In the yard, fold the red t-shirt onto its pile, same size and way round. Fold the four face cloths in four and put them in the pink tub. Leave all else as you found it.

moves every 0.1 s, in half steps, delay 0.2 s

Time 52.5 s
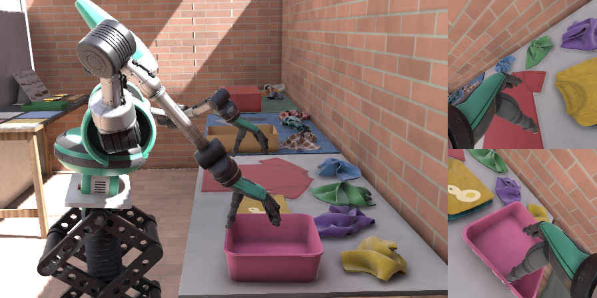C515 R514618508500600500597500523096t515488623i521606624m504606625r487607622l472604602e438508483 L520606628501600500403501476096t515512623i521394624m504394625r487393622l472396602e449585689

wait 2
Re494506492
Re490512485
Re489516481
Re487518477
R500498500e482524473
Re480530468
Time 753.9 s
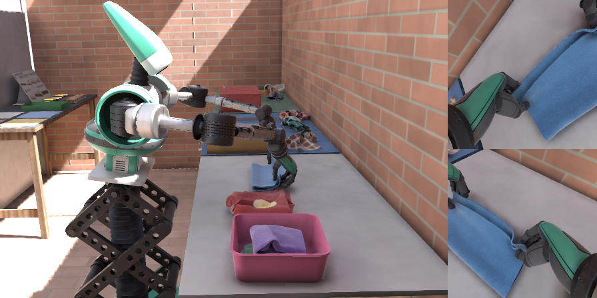C515 R548638645466588534594529520016t516532624i521563626m504564625r487564623l471566610e494568556 L549639704472596506406471520014t516468624i521438626m504439626r487438622l471432611e466573747

R503496501498500496500m500499500r500502500 L503496501498500496500t500499500i500502500
R504496498498500496500i500498500 L503498501500500496500
R504496498497500495500 L503498501500500496500t500499500
L503498501
L502498499
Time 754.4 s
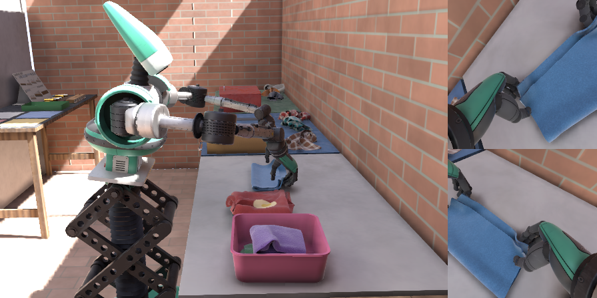C515 R549638645469590532595526520033t515523625i521571625m504571625r488571622l472573609e494567557 L550639705476597506405475520033t515477624i521429626m504430625r488429622l472427609e465573748

hold
hold
R500498500 L500498500499500498500
R508492498497498495500 L510492502498500496500
R516484497495498489500 L520486504498500492500
R522476496493498486500 L525478506498500487500
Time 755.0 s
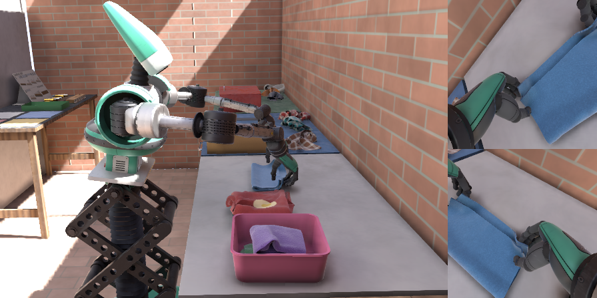C515 R550638645471590531595524520032t515523625i521570625m504571625r487571622l472573609e494567557 L550638705477597505405476520032t515477625i521430625m504430625r488429622l472427609e465573748

R523472498492498484500 L524474508497500486500
R513466500490494485500 L514470511497502486500
R503462505490490485500 L504468513496504487500
R496458511491482486500e499468503 L498464514496508487500
R495458513492478488500 L495466513497510488500
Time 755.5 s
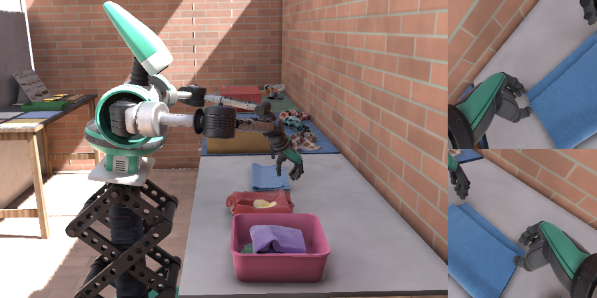C515 R555632644481595524597514521032t515523625i521570625m504571625r487571622l472573609e494563558 L556633706487599503403486521032t515477625i521430625m504430625r488429622l472427609e464572749

R496472511494484492500 L496478511
R497490504498492496500 L500492504499502498500
hold
hold
R497484508498486496500t500498500i500503500m500502500r500503500l500503500 L496486506498508496500
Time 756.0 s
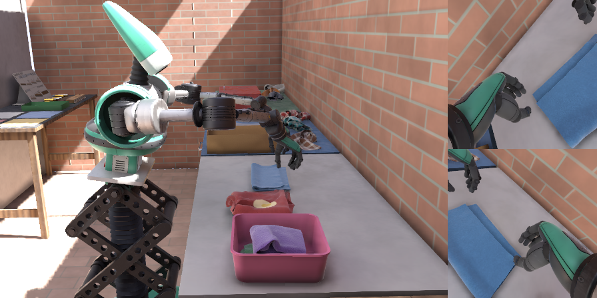C515 R554624646487598516594507533032t515523625i521570625m504571625r487571622l472573609e494558558 L556627709495600502404494527032t515477625i521430625m504430625r488429622l472427609e459571752

R495470518494470492500t500492500i500508500m500508500r500508500l500508500 L494472514498514492500
R493470521495464489500t500487500i500513500m500513500r500513500l500512500 L494468519498516492500
R492482520496466491500t500483500i500516500m500517500r500514500l501512500 L495474518497516493500
R493490517497468493500t500483500i500516500m500516500r500516500l501512498 L494478516497514493500
R493496517497468495500 L492480515497512495500
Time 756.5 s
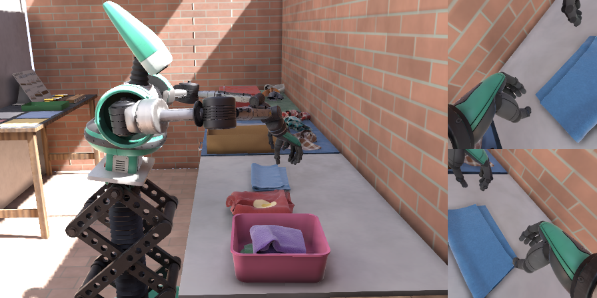C515 R554620649489599512587504549047t515516625i521578625m504578625r487579622l472581609e494557559 L555623711499600501406498534032t515477625i521430625m504430625r488429622l472427609e456570753

R491498518497470495500l499506498 L488482517497512495500
R488500517498470492500l499503499 L486482516497512495500
R488500517498470492500l499502499 L481482516496512495500
R488500517499470494500e503508507 L478484515496512495500
R488502517499470494500e503508510 L477486516496512495500
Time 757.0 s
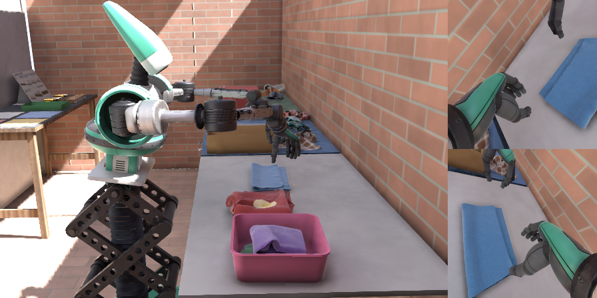C515 R552619653493600506570501571079t515499625i521594625m504594625r487594622l473595607e495560561 L553617716505600499411505545032t515477625i521430625m504430625r488429622l472427609e451569756

R486502518499468494500l500501500e502512508 L475486517497512495500
R486500518501468493500 L474484515497512495500
R484506517500470496500 L469490513496512497500
R484504517500470496500 L469488515496512497500
R485506519500468496500 L468490516496512497500
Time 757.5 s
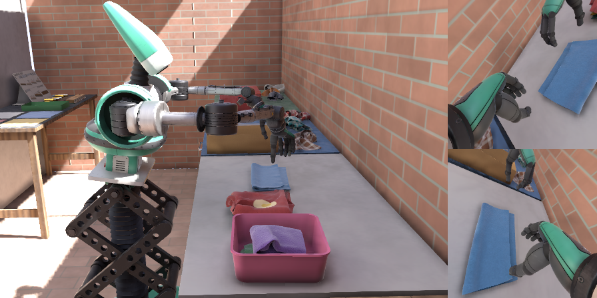C515 R549620657497600504547498588080t515499625i521594625m504594625r487594622l472596607e496563563 L547614719509599495417510554032t515477625i521430625m504430625r488429622l472427609e443567759

R485508519500468496500 L465492515497510499500
R482508518501468497500 L462492514497510499500
R483508515501470497500 L464494513499510498500
R486508513501474497500 L468496511499510498500
R488506512502480499500 L475498508
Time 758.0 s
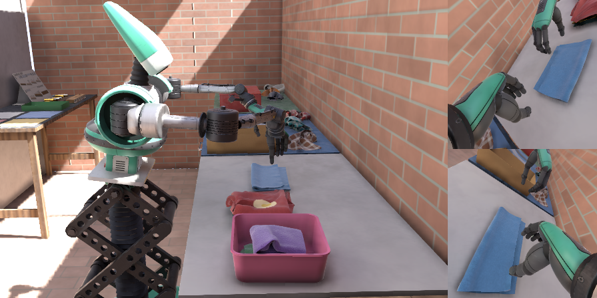C515 R545621662500600504521497598080t515499625i521594625m504594625r487594622l472596607e496568567 L538611723511599492423513562032t515477625i521430625m504430625r488429622l472427609e434565761

R493506508500486500500 L480500505498504501500
R495504504500492500500
hold
hold
L500498500
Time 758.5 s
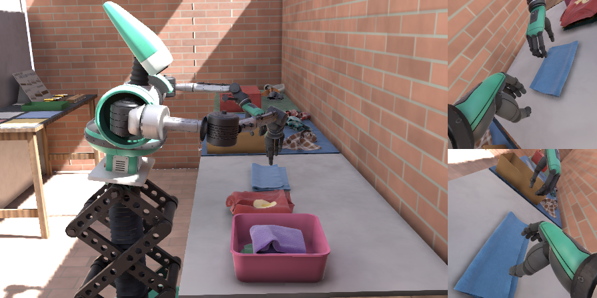C515 R542623665500600504504496600080t515499625i521594625m504594625r487594622l472596607e496572570 L532611725511599490426515566032t515477625i521430625m504430625r488429622l472427609e429563761

hold
hold
hold
L498498501
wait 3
R501502506
R502508513
R502514517498500501500
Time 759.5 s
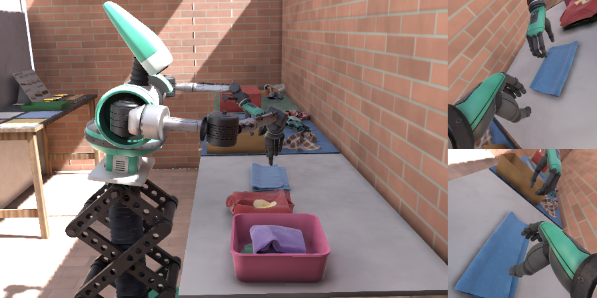C515 R542623665500600504504496600080t515499625i521594625m504594625r487594622l472596607e496572570 L532611725511599490426514566032t515477625i521430625m504430625r488429622l472427609e429563761

R503516521e502500526
R506518522
R505518520499500498500
R504522518
R502522519
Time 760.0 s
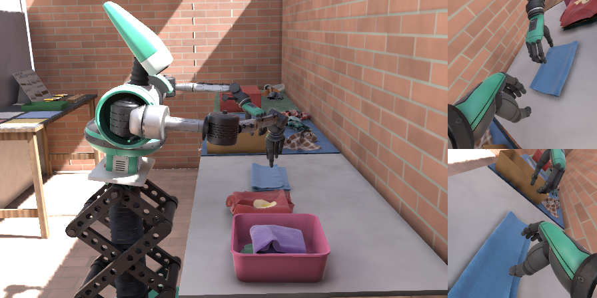C515 R543627670500600503504497600080t515499625i521594625m504594625r487594622l472596607e497572576 L532611725511599490426514566032t515477625i521430625m504430625r488429622l472427609e429563761

R502522517500500500500
R501522515
R503524514
R502524513
R499526512
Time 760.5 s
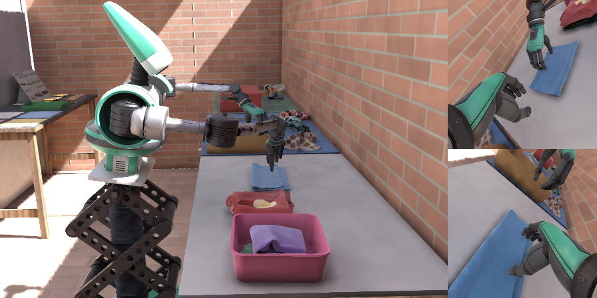C515 R544633674500600503504497600080t515499625i521594625m504594625r487594622l472596607e496576582 L532611725511599490426514566032t515477625i521430625m504430625r488429622l472427609e429563761

R499526512
R500524509
R500520504
R503514501
R507508501
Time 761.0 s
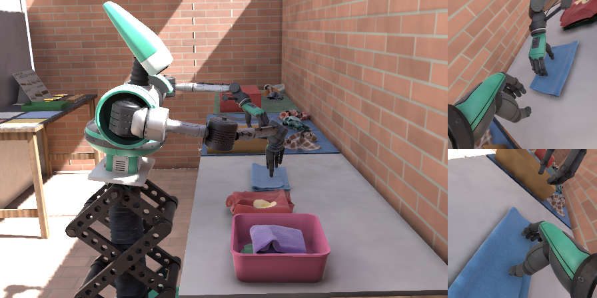C515 R544640677500600503504497600080t515499625i521594625m504594625r487594622l472596607e495579587 L532611725511599490426514566032t515477625i521430625m504430625r488429622l472427609e429563761

hold
hold
hold
R502500499
R504500498
R504498500
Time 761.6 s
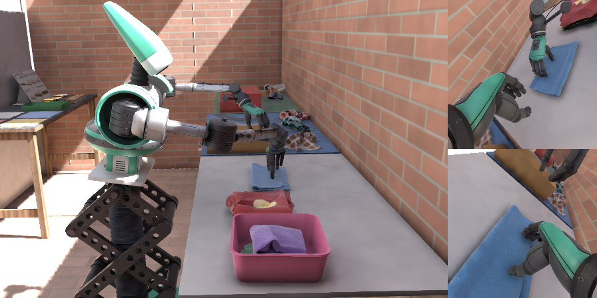C515 R545642677500600503504497600080t515499625i521594625m504594625r487594622l472596607e494580588 L532611725511599490426514566032t515477625i521430625m504430625r488429622l472427609e429563761

R504498500
hold
hold
hold
R503500501498500501500
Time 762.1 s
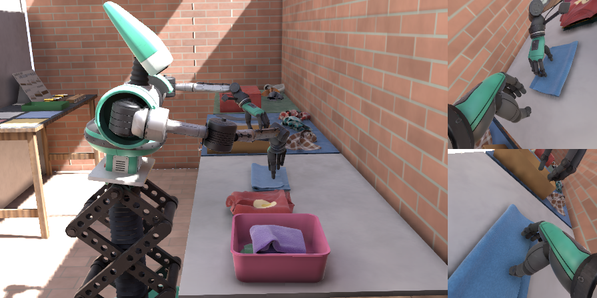C515 R546642677500600503504497600080t515499625i521594625m504594625r487594622l472596607e494581589 L532611725511599490426514566032t515477625i521430625m504430625r488429622l472427609e429563761

R506502499496500500500
R504500500
hold
hold
R502500499
R504502500
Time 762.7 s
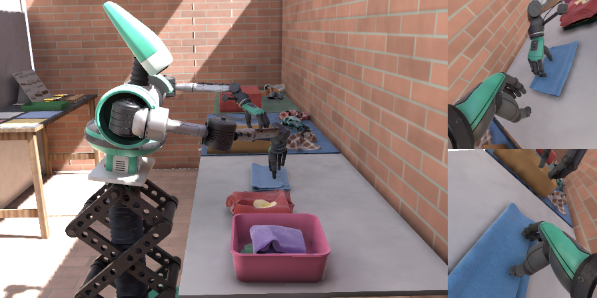C515 R547642677500600501504499600080t515499625i521594625m504594625r487594622l472596607e494580591 L532611725511599490426514566032t515477625i521430625m504430625r488429622l472427609e429563761

hold
hold
R500498500
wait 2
R503500501
R504502500
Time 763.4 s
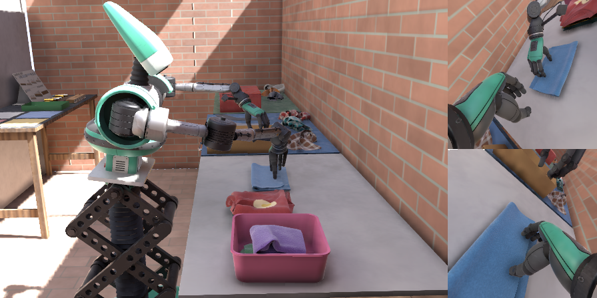C515 R548642677500600501504499600080t515499625i521594625m504594625r487594622l472596607e494580592 L532611725511599490426514566032t515477625i521430625m504430625r488429622l472427609e429563761

hold
R502500499
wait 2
R504500498
R506500499
R507500501
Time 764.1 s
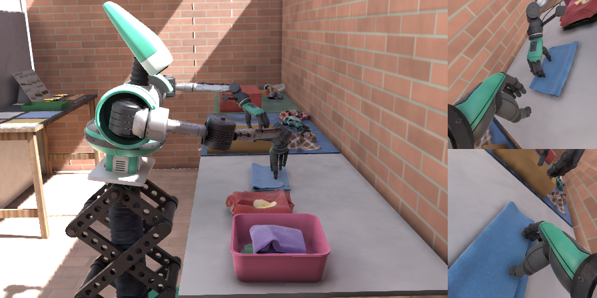C515 R548642677500600501504499600080t515499625i521594625m504594625r487594622l472596607e493580593 L532611725511599490426514566032t515477625i521430625m504430625r488429622l472427609e429563761

R507500501
R509500500
R508500498
hold
hold
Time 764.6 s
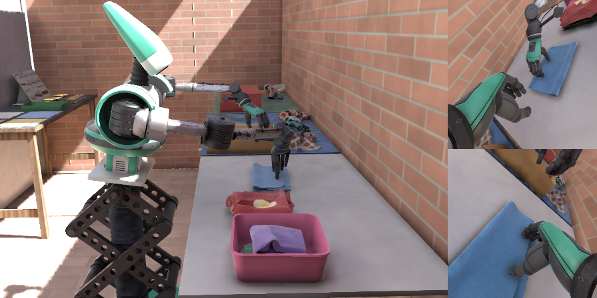C515 R550642677500600501504499600080t515499625i521594625m504594625r487594622l472596607e493580596 L532611725511599490426514566032t515477625i521430625m504430625r488429622l472427609e429563761

hold
R500492500
R498488501
R495488498
R489492496
R486496489500502500500e508492467
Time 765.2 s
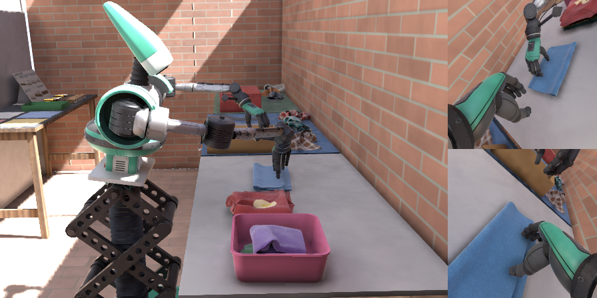C515 R551641677500600501504499600080t515499625i521594625m504594625r487594622l472596607e493580596 L532611725511599490426514566032t515477625i521430625m504430625r488429622l472427609e429563761

R480498485500504500500
R479500484
R478502486501502502500 L500500500
R485504492
R492508497
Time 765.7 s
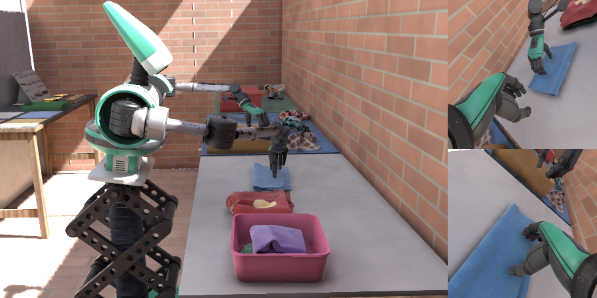C515 R547640674501600500506499600080t515499625i521594625m504594625r487594622l472596607e495579587 L532611725511599490426514566032t515477625i521430625m504430625r488429622l472427609e429563761

R496510500
R497510499
hold
R500502500
hold
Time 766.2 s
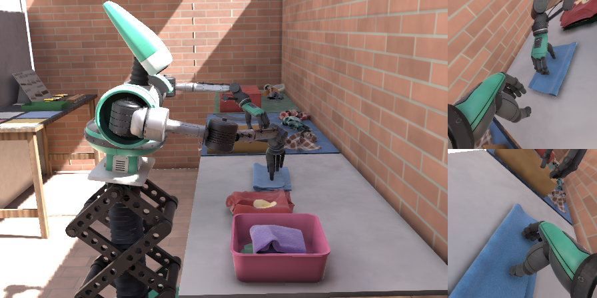C515 R544642673500600501506499600080t515499625i521594625m504594625r487594622l472596607e495580584 L532611725511599490426514566032t515477625i521430625m504430625r488429622l472427609e429563761

hold
Rt500502500i500497500m500497500r500498500l500498501
Rt500504500i500495500m500495500r500496500l500496502
Ri500495500r500496500
Rt500504500i500495500m500495500r500496500l500496501
Rt500504500i500495500m500495500r500495500l500495501
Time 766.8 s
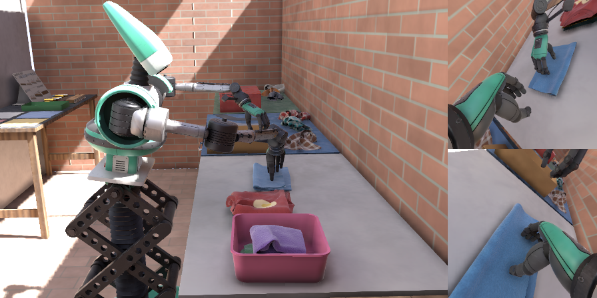C515 R544643673500600501506499600074t515501625i521591625m504591625r487592622l472593608e495580585 L532611725511599490426514566032t515477625i521430625m504430625r488429622l472427609e429563761

Rt500504500i500495500m500495500r500495500l500493501
Rt500504500i500495500m500495500r500495500l500494500
Rt500504500i500495500m500495500r500495500l500495500
Rt500504500i500495500m500495500r500495500l500496500
Rt500504500i500495500m500495500r500495500l500495500
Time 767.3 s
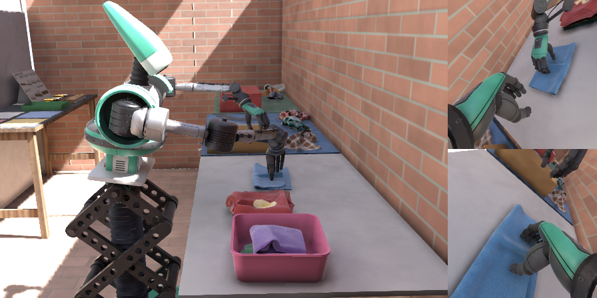C515 R544643673500600501506499600063t515506625i521584625m504584625r488584622l473584609e495580585 L532611725511599490426514566032t515477625i521430625m504430625r488429622l472427609e429563761

Rt500504500i500495500m500495500r500495500l500495500
Rt500505500i500495500m500495500r500495500l500495500
Rt500505500i500495500m500495500r500495500l500495500
Rt500505500i500495500m500495500r500495500l500495500
Rt500505500i500495500m500495500r500495500l500495500
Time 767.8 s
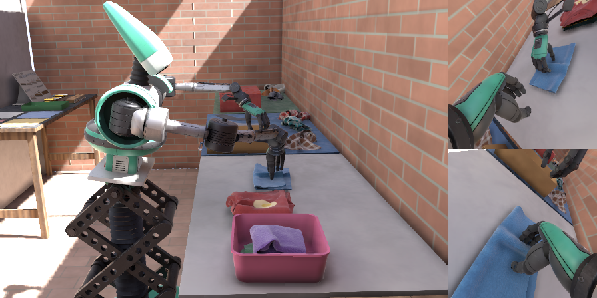C515 R544643673500600501506499600051t515511625i521576625m504577626r488577622l473576609e495580585 L532611725511599490426514566032t515477625i521430625m504430625r488429622l472427609e429563761

Rt500505500i500495500m500495500r500495500l500495500
Rt500506500i500495500m500495500r500495500l500495500
Rt500506500i500495500m500495500r500494500l500495500
Rt500506500i500495500m500494500r500494500l500495500
Rt500506500i500495500m500494500r500494500l500495500
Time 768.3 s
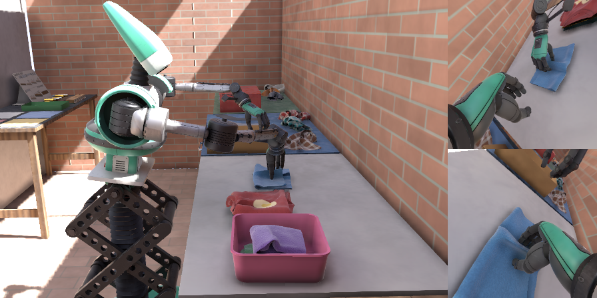C515 R544643673500600501506499600037t515517625i521569625m504569626r488569622l473568609e495580585 L532611725511599490426514566032t515477625i521430625m504430625r488429622l472427609e429563761

Rt500506500i500494500m500494500r500494500l500495500
Rt500506500i500494500m500494500r500494500l500495500
Rt500507500i500494500m500494500r500494500l500495500
Rt500507500i500494500m500494500r500494500l500495500
Rt500508499i500493499m500494499r500494500l500495500
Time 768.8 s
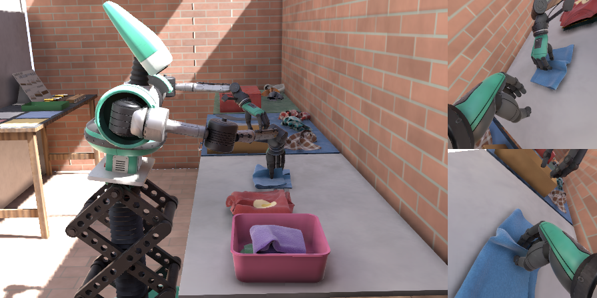C515 R544643673500600501506499600022t515525625i521561626m504561626r488559622l473560609e495580585 L532611725511599490426514566032t515477625i521430625m504430625r488429622l472427609e429563761

Rt500509499i500493499m500493499r500494500l500495500
Rt500509499i500493499m500493499r500494500l500495500
Rt500504499i500493499m500494499r500494499l500495500
Ri500492499m500493499l500495500
Ri500492498m500498499l500497500
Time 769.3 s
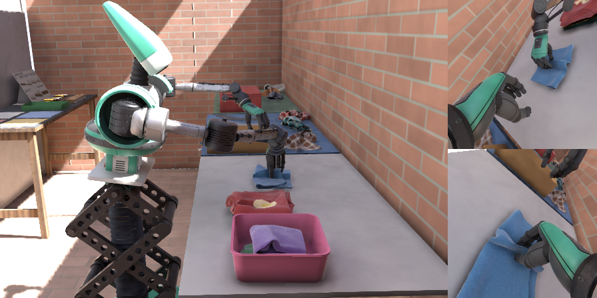C515 R544643674500600501506499600012t515528626i521556626m504555627r487550622l473553609e495580585 L532611725511599490426514566032t515477625i521430625m504430625r488429622l472427609e429563761

Rt501508499i499496499m500497499r500499500
Rt502523494i498491496m500494496
R499502498t504536487i498484493m501490495
Rt505544480i498477489m501487493
Ri497478489
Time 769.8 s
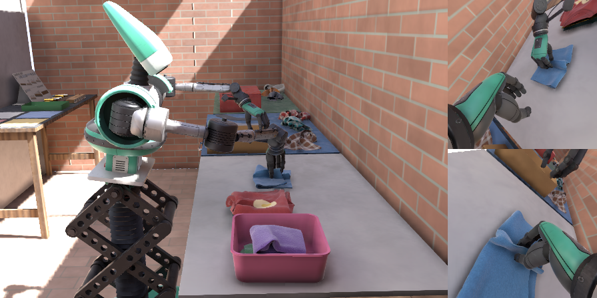C515 R544643674500600501506499600008t515530625i521552626m504553626r487547622l473549609e495580585 L532611725511599490426514566032t515477625i521430625m504430625r488429622l472427609e429563761

Rm501487493
Rt504539480i497477489m502486493
hold
hold
hold
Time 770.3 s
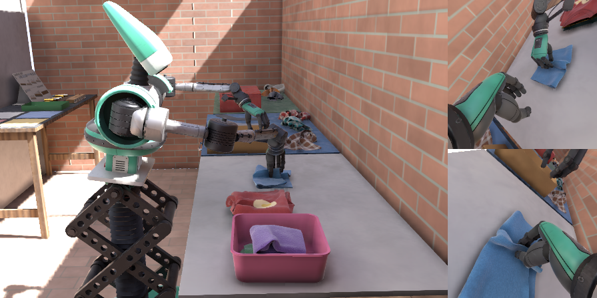C515 R544642673500600501506499600003t517534625i522552626m507552626r487547622l473549609e495580584 L532611725511599490426514566032t515477625i521430625m504430625r488429622l472427609e429563761

Ri497477489
Rt503539480
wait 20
R500490500
R499474498
R500456500
R500444500
R498438501e506464490
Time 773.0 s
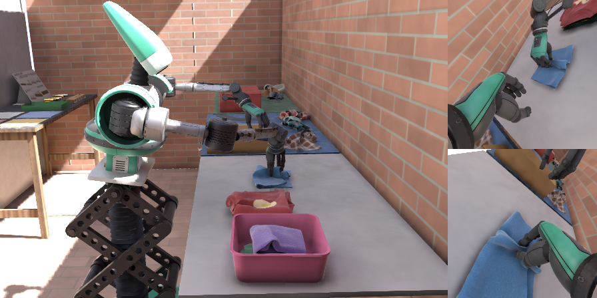C515 R544640673500600501506499600003t518534625i522551626m508552626r487547622l473549609e495579584 L532611725511599490426514566032t515477625i521430625m504430625r488429622l472427609e429563761

R497436499
R496436497
R495436494500502500500
R488438490
R485440487502502499500
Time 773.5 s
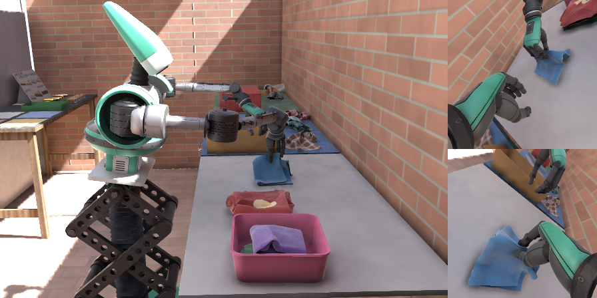C515 R544625673500600501506499600003t518534625i522551626m508552626r487547622l473549609e497571581 L532611725511599490426514566032t515477625i521430625m504430625r488429622l472427609e429563761

R480440485503502501500e499466467
R478442482503504501500
R478446482
R478454482503502501500
R480464487503502501500
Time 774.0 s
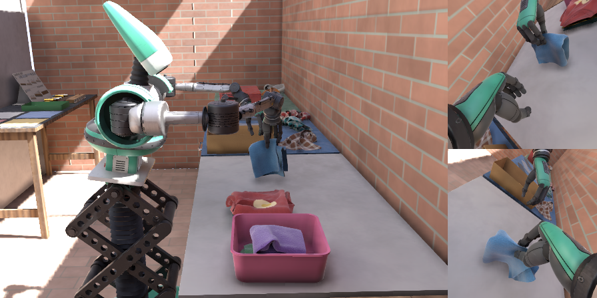C515 R540609670501600503509497600003t518534625i522551626m508552626r487547622l473549609e497562573 L532611725511599490426515566032t515477625i521430625m504430625r488429622l472427609e429563761

R486474489
R493486495
hold
hold
hold
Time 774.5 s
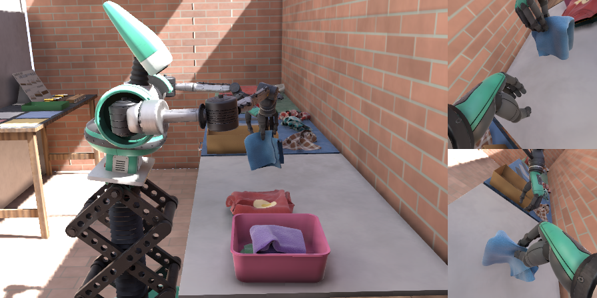C515 R536601667501600504510496599003t518534625i522551626m508552626r487547622l473549609e496559567 L532611725511599490426514566032t515477625i521430625m504430625r488429622l472427609e429563761

hold
hold
hold
hold
hold
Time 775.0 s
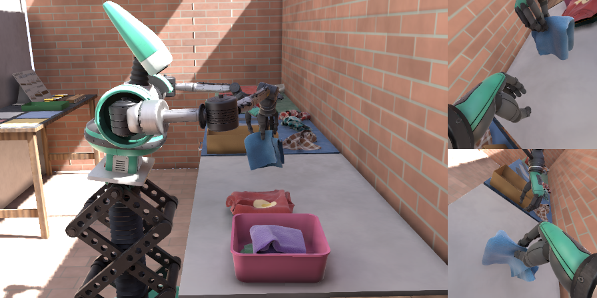C515 R536601667500600504510496599003t518534625i522551626m508552626r487547622l473549609e496559567 L532611725511599490426514566032t515477625i521430625m504430625r488429622l472427609e429563761

R498498501500502500500
hold
R499498498
hold
hold
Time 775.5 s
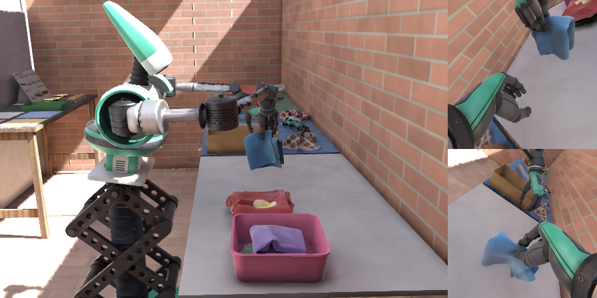C515 R536601667500600504511496599003t518534625i522551626m508552626r487547622l473549609e496559567 L532611725511599490426514566032t515477625i521430625m504430625r488429622l472427609e429563761

hold
hold
hold
hold
hold
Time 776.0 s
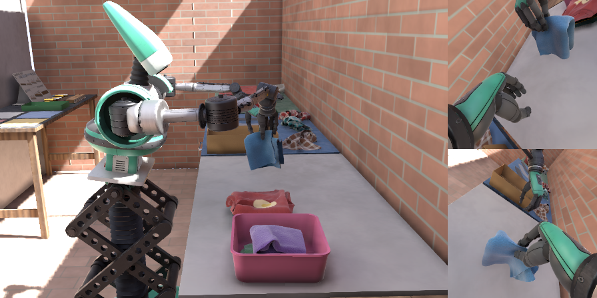C515 R536601667500600504511496599003t518534625i522551626m508552626r487547622l473549609e496559567 L532611725511599490426514566032t515477625i521430625m504430625r488429622l472427609e429563761

hold
hold
hold
hold
hold
hold
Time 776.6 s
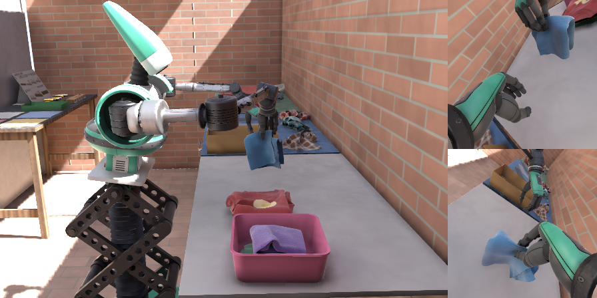C515 R536601667500600504511496599003t518534625i522551626m508552626r487547622l473549609e496559567 L532611725511599490426514566032t515477625i521430625m504430625r488429622l472427609e429563761

R497494495500494500500 L502496490496502506500t500498500i500501500r500501500l500501500
R493488490500490500500 L505492478490502512500t500499500m500501500
R490484485500486500500 L510490466486504516500
R489482483500482500500 L509488460482504522500
R488478479500478500500 L512486456480504523500
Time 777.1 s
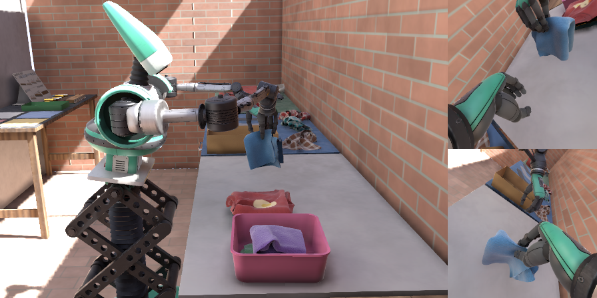C515 R535600666500600504507496600003t518534625i522551626m508552626r487547622l473549609e496559567 L533610723507599487426514566031t515476625i521430625m504430625r488429622l472428609e431564761

R488478479500478500500 L511486455478502524500
R486478480500478500500e499492494 L511486455479504526500
R486478480498478501500 L513486454479504526500e550506484
R487476477498478501500 L512488452478504524500
R487476477500478500500 L512488452478502524500
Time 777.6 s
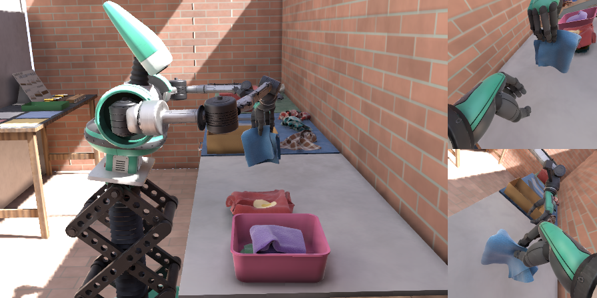C515 R532595661500600505489495599002t518534625i522552626m508551626r487547622l473549609e496559564 L535607711486594470426510567030t515476625i521431625m504431625r488430622l472428609e443567759

R485476478500478500500 L510490453479504526500
R485478478498478501500 L511488455479504526500
R486478480498478501500 L511488455476504525500
R486478480500478500500 L510490453476502525500
R486478480500478500500 L512490452478504524500
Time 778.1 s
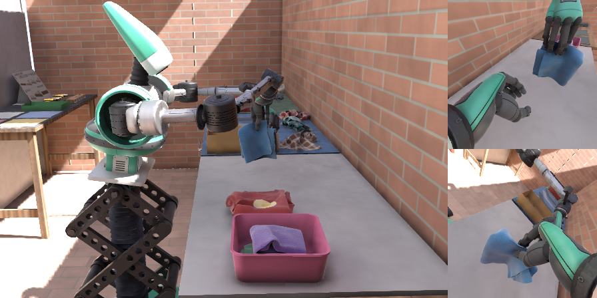C515 R528589655499600504470496595002t519534625i522552626m508551626r487547622l473549609e495558563 L537603698464581454427506568030t515476625i521431625m504431625r488430622l472428609e456569753

R485476478500478500500 L512490452479504526500
R486476480498476501500t501539480 L509490451479504526500
R488476479498476501500 L509490451479502526500
R486478480500478500500 L510490453478502524500
R486478480500480500500e500488500 L510490453478504524500
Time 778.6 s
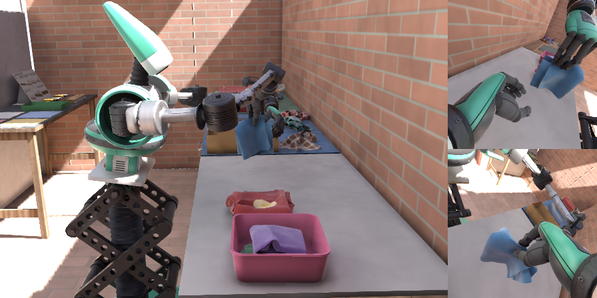C515 R525583650499600504451496587002t520534625i521552626m508551626r487547622l473549609e495557563 L539600686446560441428503569030t515476625i521431625m504431625r488430622l472428609e467574746

R486478480500480500500e498486501 L509490454478504524500e529530464
R489480481498480501500 L509490454480504523500e525534464
R489482483500482500500 L508492461483502519500e519532466
R489486486500484500500 L506496466486502518500e515530471
R492486488500488500500 L504494476488502512500e510524475
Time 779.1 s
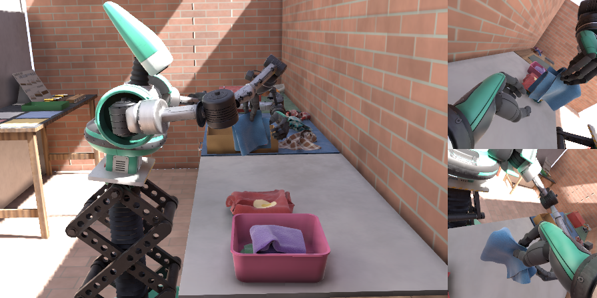C515 R521577645498600503436496577002t521534625i521552626m508550626r487547622l473549609e495555563 L542596673433535434430501571030t515476625i521431625m504431625r488430622l472428609e475580737

R494490492498490501500 L502498481492502511500e508518480
L501496488
L500498496
hold
hold
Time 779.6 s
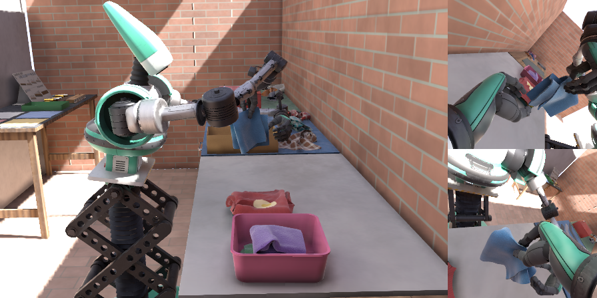C515 R520575642498600503428496570001t521534625i521552626m508550626r487547622l473549609e495554564 L543595667429521433431500572030t515476625i521431625m504431625r488430622l472428609e478586731

hold
hold
hold
hold
hold
